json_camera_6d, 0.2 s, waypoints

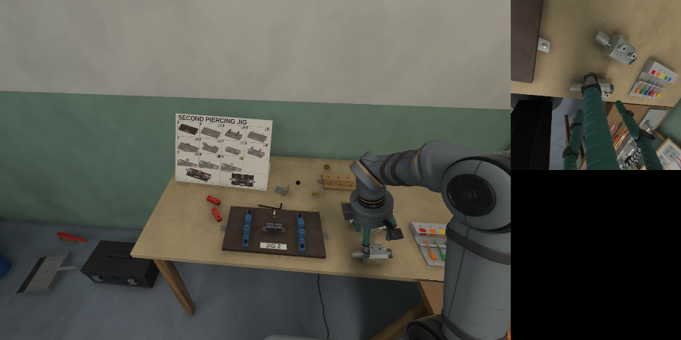R 357 216 690, 32 72 62, 50 -68 53, 86. Base. Camera 714, 0 -75 -66
{"arm": {"position": [0.357, 0.216, 0.690], "rotation": [-0.803, -0.141, 0.578, 0.503, -0.680, 0.534], "gripper": 0.086}, "base": [0.000, 0.000, 0.000]}

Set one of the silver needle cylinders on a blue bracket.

{"arm": {"position": [0.378, 0.219, 0.685], "rotation": [-0.811, -0.090, 0.578, 0.459, -0.711, 0.533], "gripper": 0.086}, "base": [0.000, 0.000, 0.000]}
